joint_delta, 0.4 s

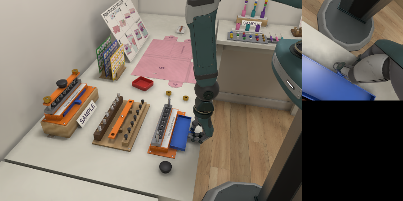R joints -2 63 129 -12 -159, 373 -16 816, 57 -19 -80, -75 26 -60, 0, tips 47 48 119, 20 46 120, 5 44 114. Torso joints 801. Base. Camera 469 657 1486, 6 -79 -60, -100 -8 0

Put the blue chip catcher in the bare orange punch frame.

R503491464588498500t495501501i500498499m500500500 B500500500
